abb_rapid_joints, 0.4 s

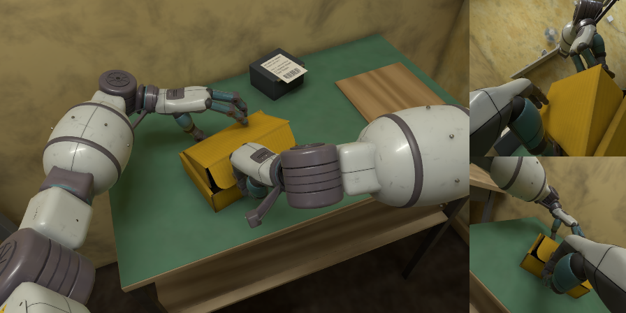R joints 83 30 -86 119 22 -76 73, 618 92 88, 15 6 -99, 93 34 16, 0, tips 21 50 153, 31 65 155, 6 62 151. L joints 78 29 -57 51 130 -82 -92, 809 117 91, -7 -54 -84, 13 83 -55, 96, tips 21 1 153, 30 -115 155, 6 -116 155. Torso joints 510. Base. Camera 197 147 710, 64 -5 -77, -20 -97 -10
T_ROB_R: MoveAbsJ [83.1,30.1,-86.4,119.5,22.4,-76.2,72.7], vmax, fine, tool0;
T_ROB_R: g_MoveTo 0.0;
T_ROB_R: Set_thumb [21.1,50.4,152.7];
T_ROB_R: Set_index [30.5,64.7,154.5];
T_ROB_R: Set_middle [6.2,61.8,151.4];
T_ROB_L: MoveAbsJ [78.3,29.1,-57.3,51.2,130.1,-81.5,-92.3], vmax, fine, tool0;
T_ROB_L: g_MoveTo 95.9;
T_ROB_L: Set_thumb [20.7,0.8,153.1];
T_ROB_L: Set_index [30.3,-115.1,154.8];
T_ROB_L: Set_middle [5.6,-115.9,154.6];
Set_torso [509.7];
Set_base [0.0,0.0,0.0];

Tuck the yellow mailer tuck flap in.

T_ROB_R: MoveAbsJ [83.8,29.0,-86.8,116.0,25.0,-74.0,71.5], vmax, fine, tool0;
T_ROB_R: Set_thumb [21.2,54.5,151.4];
T_ROB_R: Set_index [29.9,62.8,153.9];
T_ROB_R: Set_middle [5.8,67.1,153.6];
T_ROB_L: MoveAbsJ [78.0,29.2,-57.2,51.6,130.4,-81.1,-91.6], vmax, fine, tool0;
T_ROB_L: g_MoveTo 80.0;
T_ROB_L: Set_thumb [29.9,-6.6,153.7];
T_ROB_L: Set_index [30.3,-114.8,154.7];
T_ROB_L: Set_middle [5.6,-116.1,154.6];
Set_base [-0.1,-0.1,0.0];
